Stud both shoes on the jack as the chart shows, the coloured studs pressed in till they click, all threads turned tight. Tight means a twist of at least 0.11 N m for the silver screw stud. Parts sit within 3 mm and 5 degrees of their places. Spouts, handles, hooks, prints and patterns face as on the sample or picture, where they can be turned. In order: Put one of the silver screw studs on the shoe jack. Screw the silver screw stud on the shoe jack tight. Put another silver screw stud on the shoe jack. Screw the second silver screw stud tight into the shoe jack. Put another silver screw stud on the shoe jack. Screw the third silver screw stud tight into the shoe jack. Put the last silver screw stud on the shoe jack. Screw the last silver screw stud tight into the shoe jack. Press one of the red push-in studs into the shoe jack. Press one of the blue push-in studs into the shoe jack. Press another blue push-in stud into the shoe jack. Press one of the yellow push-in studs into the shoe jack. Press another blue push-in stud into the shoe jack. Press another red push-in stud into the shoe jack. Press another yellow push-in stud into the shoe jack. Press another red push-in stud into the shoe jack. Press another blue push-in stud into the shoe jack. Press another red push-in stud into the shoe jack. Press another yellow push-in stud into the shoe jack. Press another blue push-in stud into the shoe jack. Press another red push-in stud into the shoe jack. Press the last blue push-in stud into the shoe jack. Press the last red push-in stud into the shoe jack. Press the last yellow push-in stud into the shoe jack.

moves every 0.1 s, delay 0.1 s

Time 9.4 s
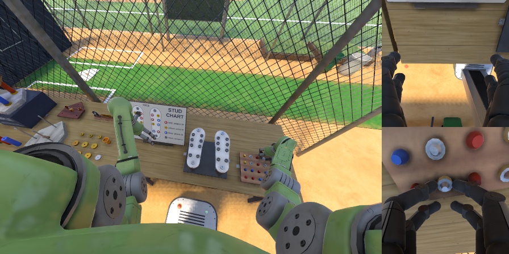C556 R629718333504599514405500532019t518482646i518517646m482515645r482485645e579630269 L427657334500600500599500483126t518574647i518426647m482426647r482574647e447617263

R500491499
R499493497m500499500r500501500
R498497494
R497502494
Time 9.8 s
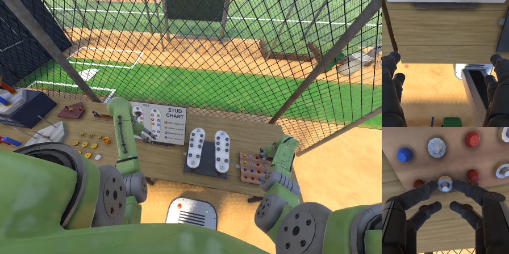C556 R628715332504599513405500533019t518483646i518518646m482514645r482486645e578630267 L427657334500600500599500483126t518574647i518426647m482426647r482574647e447617263

R498505497
R499507499
R500507500
hold
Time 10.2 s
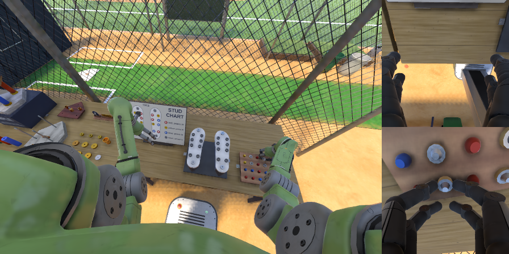C556 R628718332504599514405500533019t518483646i518518646m482513645r482487645e578631267 L427657334500600500599500483126t518574647i518426647m482426647r482574647e447617263

R499500498
R500497499
hold
hold
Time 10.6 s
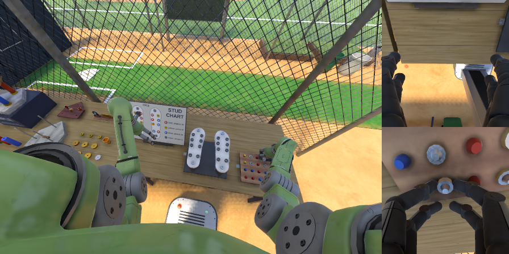C556 R628718332504599514405500533019t518483646i518518646m482513645r482487645e578631267 L427657334500600500599500483126t518574647i518426647m482426647r482574647e447617263

R499499499
hold
R499495499t500506498i500492498m500496499r500504499
R499487499t500507498i500490497m500494498r500506498
R497477500499492499500i500490497
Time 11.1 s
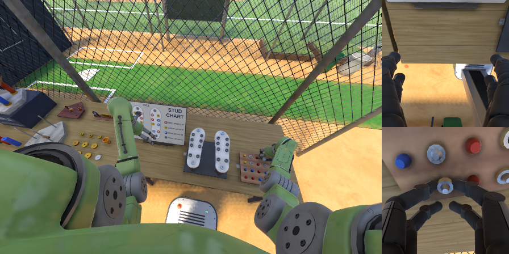C556 R628716331504599513405500532018t518483646i518517646m482511644r482489644e577631267 L427657334500600500599500483126t518574647i518426647m482426647r482574647e447617263

R493467502497477498500t500507498i500489497m500496499r500504499
R483461505496466498500t500508497i500488496m500497499r500503499
R472459510495463498500t500510496i500486495m500495498r500505498
R462462513495462498500t500512495i500484493m500494497r500506497
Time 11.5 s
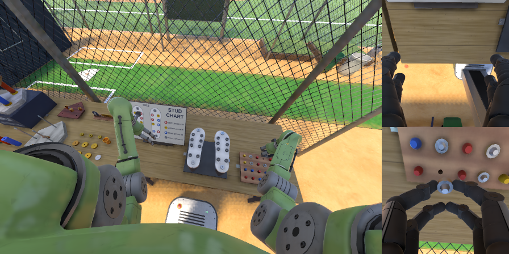C556 R621701334503599510401504491017t518483646i518517646m482507643r482493643e573629266 L427657334500600500599500483126t518574647i518426647m482426647r482574647e447617263

R456467515496462499500t500513495i500481493m500492497r500508497
R453471515496462500500t500514494i500479491m500490495r500510495
R453472515496462500500t500516493i500477490m500489494r500511494e486486509
R453472514496462500500
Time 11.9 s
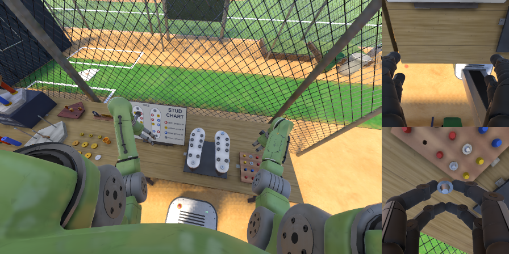C556 R605689339501600506417504445016t518484646i518516646m482506642r482494642e568627267 L427657334500600500599500483126t518574647i518426647m482426647r482574647e447617263

R453472514497462501500m500489495r500511495
R454474513497462502500
R454474513497462502500
R454476513498463503500
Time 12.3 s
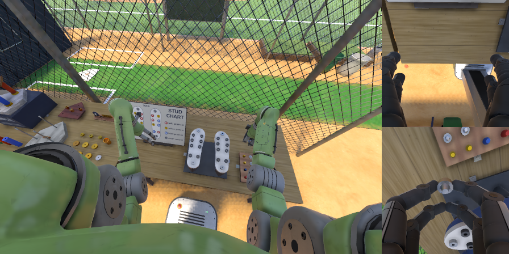C556 R582678346498600500466499406016t518484646i518516646m482506642r482494642e561620272 L427659334500600500599500483126t518574647i518426647m482426647r482574647e447618263

R454479513498463503500
R453484514498462503500t500514495i500480492m500491496r500509496
R452489514499462504500t500516493i500478490m500489494r500511494
R455494514499463505500
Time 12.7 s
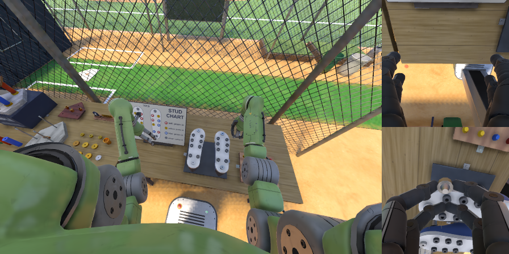C556 R565672351496600496514496401016t518484646i518516646m482506643r482494643e556615277 L427659334500600500599500483126t518574647i518426647m482426647r482574647e447618263

R459498513499463505500
R469504509500463505500m500489495r500511495
R482510504500463505500
R492510500500471505500
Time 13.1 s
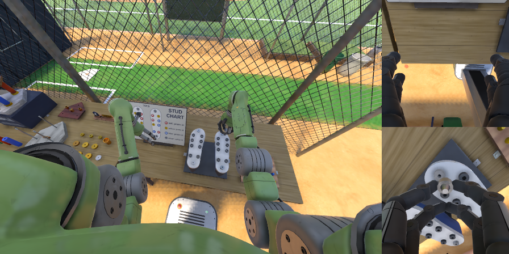C556 R549673356493599490569498428016t518484646i518516646m482506642r482494643e551610285 L427659333500600500599500483126t518574647i518426647m482426647r482574647e448618262

R498505499501486503500
hold
Rt500511496i500484494m500496498r500504498
Rt500506498i500490497m500501501r500499501
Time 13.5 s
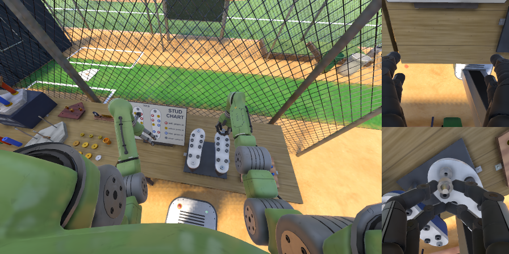C556 R548674356491599489578500437016t518484646i518516646m482506643r482494643e550610286 L427659333500600500599500483126t518574647i518426647m482426647r482574647e447618262

R501499499
hold
R502499499t500507497r500501499
hold
hold
